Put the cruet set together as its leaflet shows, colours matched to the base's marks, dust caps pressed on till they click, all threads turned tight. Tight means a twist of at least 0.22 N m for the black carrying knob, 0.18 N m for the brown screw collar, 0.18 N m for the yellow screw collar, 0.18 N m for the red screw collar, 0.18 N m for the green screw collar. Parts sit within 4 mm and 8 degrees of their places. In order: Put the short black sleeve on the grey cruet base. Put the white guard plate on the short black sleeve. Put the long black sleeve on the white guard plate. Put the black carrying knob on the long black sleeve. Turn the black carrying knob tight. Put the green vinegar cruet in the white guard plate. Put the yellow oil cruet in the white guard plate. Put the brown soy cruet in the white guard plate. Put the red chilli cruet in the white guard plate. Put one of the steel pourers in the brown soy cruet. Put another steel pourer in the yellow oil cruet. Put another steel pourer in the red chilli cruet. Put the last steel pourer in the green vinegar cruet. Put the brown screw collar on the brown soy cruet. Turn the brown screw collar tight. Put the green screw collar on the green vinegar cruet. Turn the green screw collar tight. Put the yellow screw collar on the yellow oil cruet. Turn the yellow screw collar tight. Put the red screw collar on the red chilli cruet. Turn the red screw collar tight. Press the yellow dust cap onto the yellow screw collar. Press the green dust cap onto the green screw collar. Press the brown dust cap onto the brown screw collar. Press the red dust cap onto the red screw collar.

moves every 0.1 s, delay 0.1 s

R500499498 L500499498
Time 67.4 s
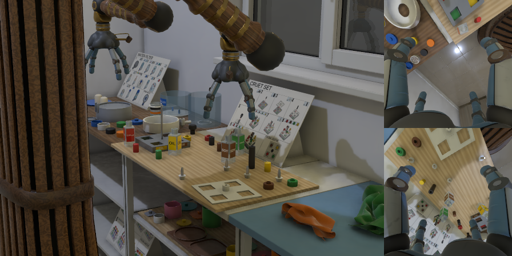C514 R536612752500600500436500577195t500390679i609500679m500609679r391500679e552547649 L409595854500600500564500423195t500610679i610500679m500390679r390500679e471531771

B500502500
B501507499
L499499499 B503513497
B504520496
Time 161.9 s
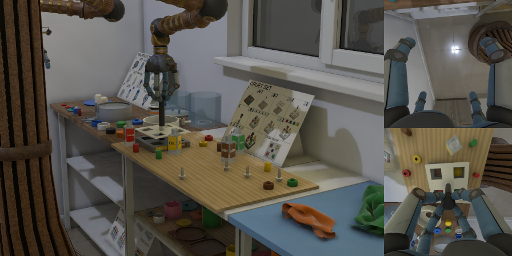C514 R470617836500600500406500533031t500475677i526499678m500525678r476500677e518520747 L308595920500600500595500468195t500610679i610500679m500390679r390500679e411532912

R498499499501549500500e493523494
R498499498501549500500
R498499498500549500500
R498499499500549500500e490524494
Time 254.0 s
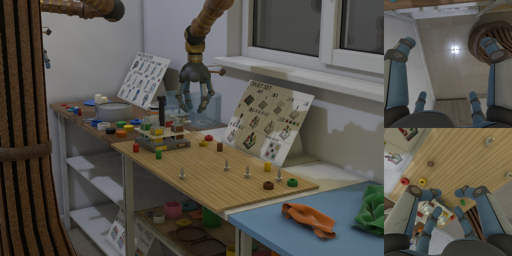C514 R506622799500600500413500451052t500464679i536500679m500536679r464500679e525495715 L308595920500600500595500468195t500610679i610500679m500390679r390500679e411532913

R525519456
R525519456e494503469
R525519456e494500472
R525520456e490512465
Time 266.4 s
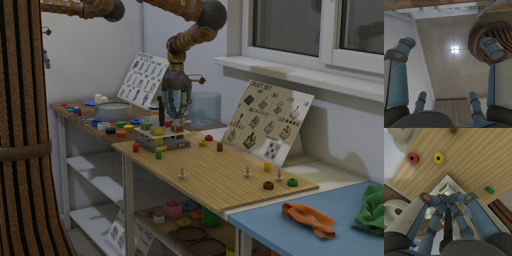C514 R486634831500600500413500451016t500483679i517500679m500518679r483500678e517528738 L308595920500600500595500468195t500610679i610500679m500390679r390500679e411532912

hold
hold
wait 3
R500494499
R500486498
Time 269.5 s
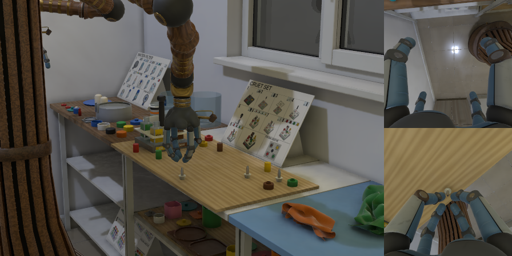C514 R493649728500600500413500451025t500478679i522500679m500522679r478500679e488517644 L308595919500600500595500468195t500610679i610500679m500390679r390500679e411532912

R499501500
hold
hold
hold
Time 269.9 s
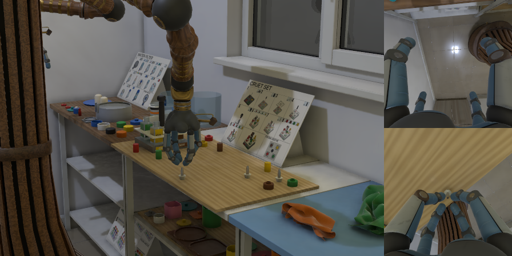C514 R493651728500600500413500451025t500478679i522500679m500522679r478500679e488519644 L309595920500600500595500468195t500610679i610500679m500390679r390500679e411532912

hold
R499500501
R499500502
hold
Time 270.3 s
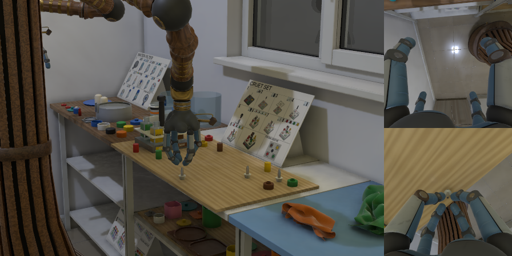C514 R493651729500600500413500451025t500478679i522500679m500522679r478500679e488519644 L308595920500600500595500468195t500610679i610500679m500390679r390500679e411532912

hold
R499504499
R499510499
R499516500
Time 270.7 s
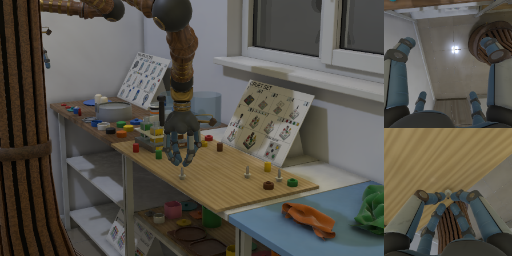C514 R493651729500600500413500451025t500478679i522500679m500522679r478500679e488520645 L308595920500600500595500468195t500610679i610500679m500390679r390500679e411532912

R499520500
R499516500
R499510499
R499505499
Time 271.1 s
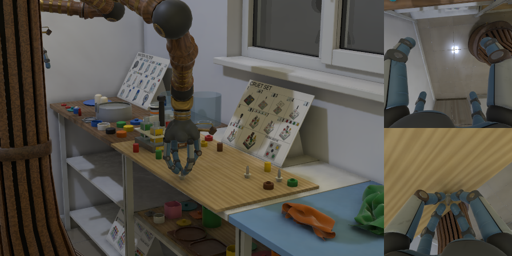C514 R493659729500600500413500451025t500478679i522500679m500522679r478500679e488525647 L308595920500600500595500468195t500610679i610500679m500390679r390500679e411532912

R499502500
R499500500
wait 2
Rt500506500i495500500m500495500r505500500
hold
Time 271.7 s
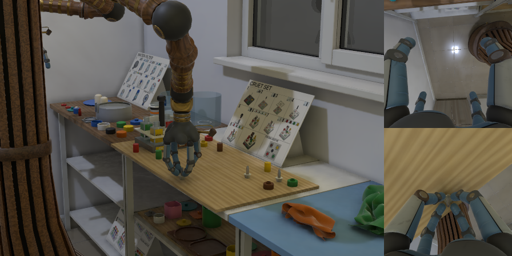C514 R493661729500600500413500451025t500478679i522500679m500522679r478500679e488526647 L308595920500600500595500468195t500610679i610500679m500390679r390500679e411532912

Rt500506500i495500500m500495500r505500500
Rt500506500i494500500m500494500r506500500
Rt500506500i495500500m500495500r506500500
Rt500506500i494500500m500494500r506500500
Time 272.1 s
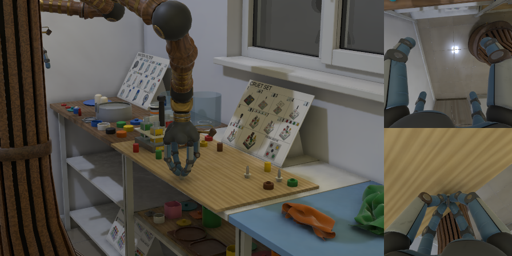C514 R493661729500600500413500451014t500484679i517500679m500517679r483500679e488526647 L308595920500600500595500468195t500610679i610500679m500390679r390500679e411532912

Rt500503499i494500499m500498499r506500499
Ri497500499m500497499r503500499
Rt500506496i493500495m500492495r507500495
Rt500510494i488499492m500487492r512500492
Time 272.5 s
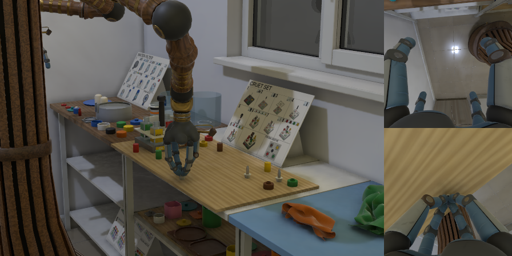C514 R493661729500600500413500451007t500488680i514500680m500515680r487500680e488526647 L308595920500600500595500468195t500610679i610500679m500390679r390500679e411532912

Rt500512494i485499491m500484491r515500491
Rt500511494r514500492
hold
hold
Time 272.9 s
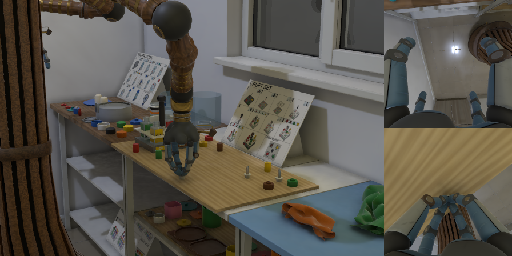C514 R493661729500600500413500451005t500489679i513500679m500513679r488500679e488526647 L308595920500600500595500468195t500610679i610500679m500390679r390500679e411532912

hold
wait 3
R499495500e499500499
R499489501
R497483509
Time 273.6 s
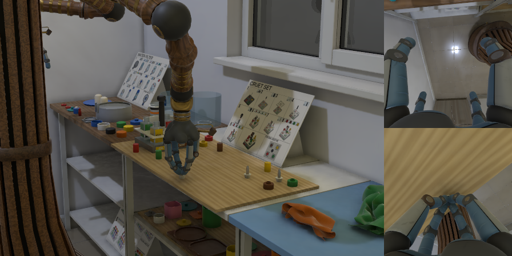C514 R493659729500600500413500451005t500489679i513500679m500513679r488500679e488526647 L308595920500600500595500468195t500610679i610500679m500390679r390500679e411532912

R492478522
R487476535
R485476544e517511524
R484477548e518516530
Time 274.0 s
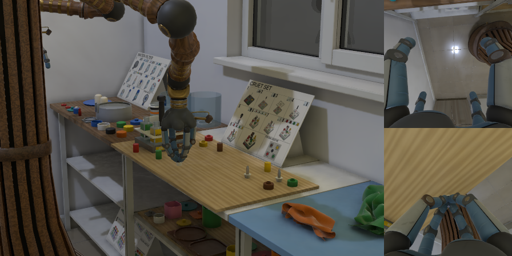C514 R490651738500600500413500451005t500489679i513500679m500513679r488500679e491525650 L308595920500600500595500468195t500610679i610500679m500390679r390500679e411532912

R484478548e518518534
R484480548e518518538
R483480548e518517541
R484480548e517517544
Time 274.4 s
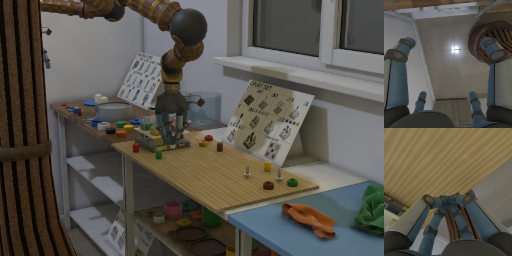C514 R483640762500600500413500451005t500489679i513500679m500513679r488500679e499532664 L308595920500600500595500468195t500610679i610500679m500390679r390500679e411532912

R484480548e515517546
R484480549e514516548
R484481548e512514550
R483481548e510513552
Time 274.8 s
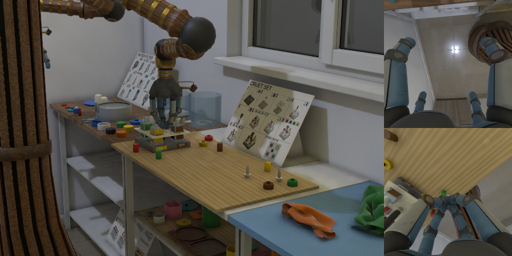C514 R476631784500600500413500451005t500489679i513500679m500513679r488500679e506539684 L308595920500600500595500468195t500610679i610500679m500390679r390500679e411532912

R483481548e508511553
R484482548e506509554
R484483549e503508555
R486488544
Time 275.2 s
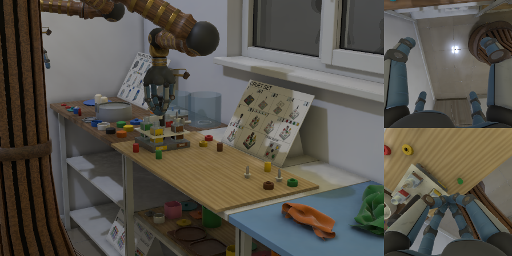C514 R469623806500600499413500451005t500489679i513500679m500513679r488500679e510544708 L308595920500600500595500468195t500610679i610500679m500390679r390500679e411532912

R488496534
R492505521
R497514507
R500516499
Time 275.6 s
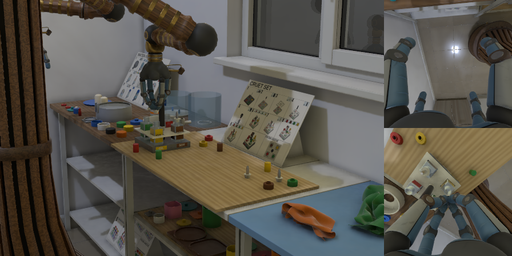C514 R465623820500600499413499451005t500489679i513500679m500513679r488500679e509547726 L308595920500600500595500468195t500610679i610500679m500390679r390500679e411532912

R500510497
R500503498
hold
R500500499i486500492
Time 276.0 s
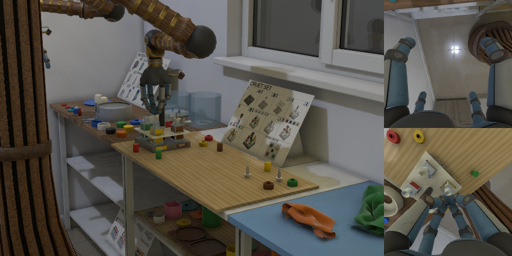C514 R465627820500600500413500451005t500489679i513500679m500513679r488500679e508548725 L308595920500600500595500468195t500610679i610500679m500390679r390500679e411532912

hold
hold
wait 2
R499499498
hold
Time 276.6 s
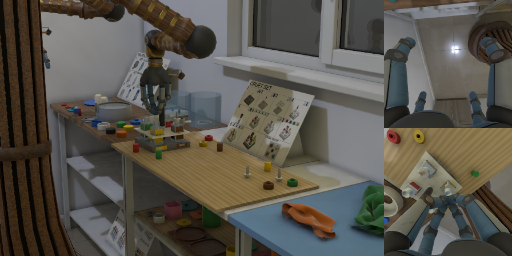C514 R465627820500600500413500451005t500489679i513501679m500513679r488500679e508549725 L308595920500600500595500468195t500610679i610500679m500390679r390500679e411532912

R500500498
R500500498
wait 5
R500501499
R500503499
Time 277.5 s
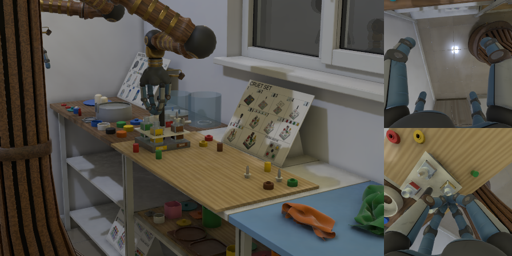C514 R465627819500600500413500451005t500489679i513501679m500513679r488500679e508549725 L308595920500600500595500468195t500610679i610500679m500390679r390500679e411532912

R500504498
R500504498
R500504499
R500504499m501484491r513500493
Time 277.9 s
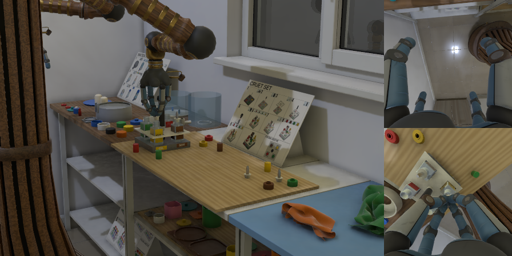C514 R465629819500600500413500451005t500489679i513501679m500513679r488500679e507549725 L308595920500600500595500468195t500610679i610500679m500390679r390500679e411532912

R500504499
R500504499
R499503499
R499503498
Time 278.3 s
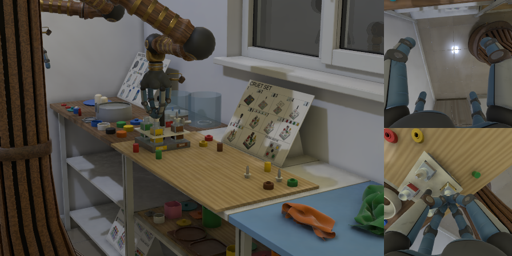C514 R465631819500600500413500451005t500489679i513501679m500513679r488500679e507550725 L308595920500600500595500468195t500610679i610500679m500390679r390500679e411532912

R500504498
R500504499
R499504499
R499504498
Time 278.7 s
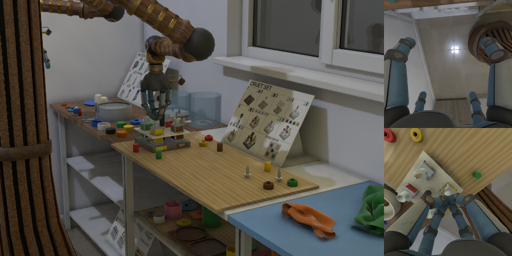C514 R465633820500600500413500451005t500489679i513501679m500513679r488500679e507550725 L308595920500600500595500468195t500610679i610500679m500390679r390500679e411532912

R500503498
hold
hold
R500499499
hold
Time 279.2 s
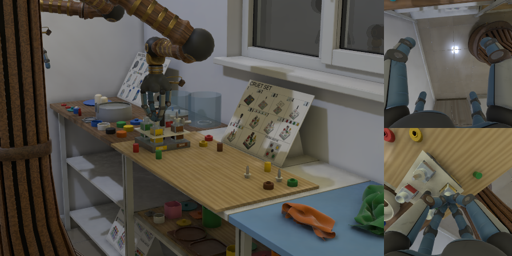C514 R465634819500600500413500451005t500489679i513501679m500513679r488500679e506551725 L308595920500600500595500468195t500610679i610500679m500390679r390500679e411532912

hold
R499500498
Rt500506497i492500496m500490495r508500496
Rt500501499i499500499m500498499r501500499
Rt500499500i501500500m500501500r499500500
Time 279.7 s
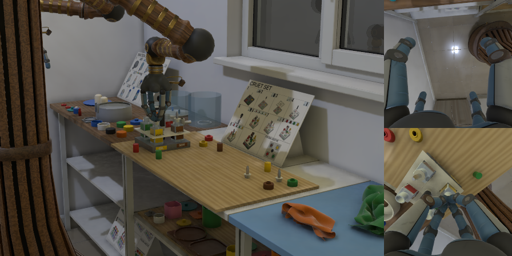C514 R465634819500600500413500451005t500489679i513501679m500514679r488500679e506551725 L308595920500600500595500468195t500610679i610500679m500390679r390500679e411532912

Rt500499500i501500500m500502500r499500500
Rt500498500i502500500m500502500r498500500
Rt500498500i502500500m500503500r498500500
Rt500492499i507500499m500507499r492500499
Rt500491499
Rt500493500m500504500r494500500
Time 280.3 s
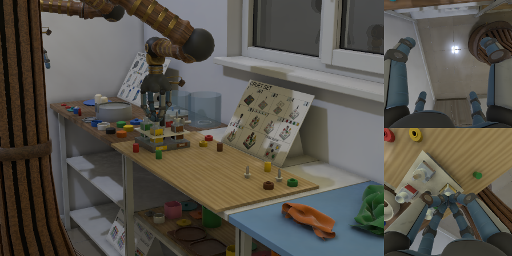C514 R465634819500600500413500451011t500486680i516501679m500517679r485500679e506551725 L308595920500600500595500468195t500610679i610500679m500390679r390500679e411532912

Rt500497500i503499501
hold
hold
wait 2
R500496499
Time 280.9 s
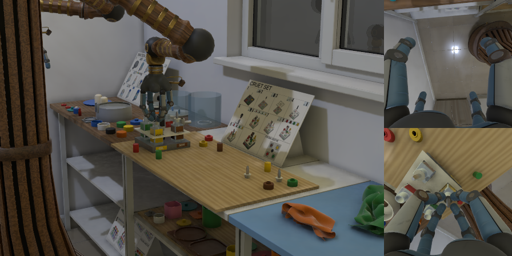C514 R465634819500600500413500451024t500478679i522500679m500522679r479500679e506551725 L308595920500600500595500468195t500610679i610500679m500390679r390500679e411532912

R499489499
R500483498
R502479496
R508480490
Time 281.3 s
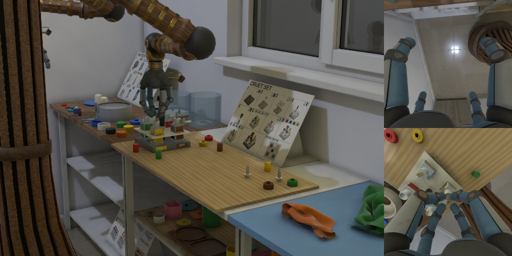C514 R465629819500600500413500451024t500478679i522500679m500522679r479500679e507549725 L308595920500600500595500468195t500610679i610500679m500390679r390500679e411532912

R519487479
R529495469
R535500463
R537503461
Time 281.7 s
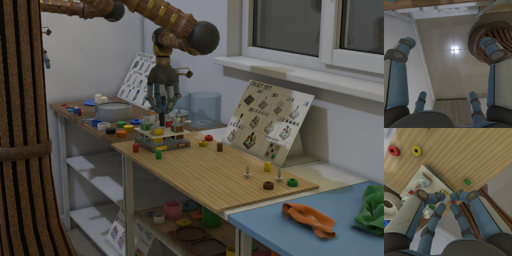C514 R475625809500600500413500451024t500478679i522500679m500522679r478500679e510544714 L308595920500600500595500468195t500610679i610500679m500390679r390500679e411532912

R537505460
R537506461
R537506461
R537506461
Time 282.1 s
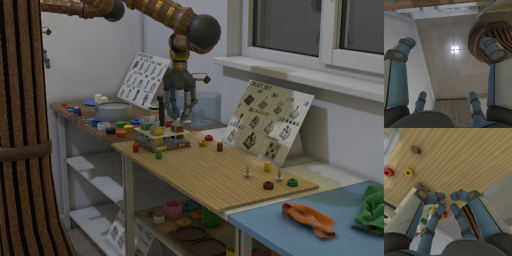C514 R492627792500600500413500451024t500478679i522500679m500522679r479500679e510538694 L308595920500600500595500468195t500610679i610500679m500390679r390500679e411532912

R536506461
R537506461
R537506461
R537506461
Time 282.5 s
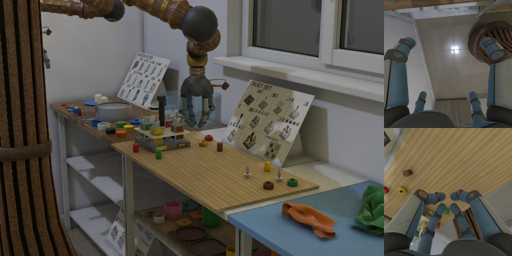C514 R506630778500600500413500451024t500478679i522500679m500522679r479500679e507531677 L308595920500600500595500468195t500610679i610500679m500390679r390500679e411532912

R536506461
R537506461
R537506461
R537506462
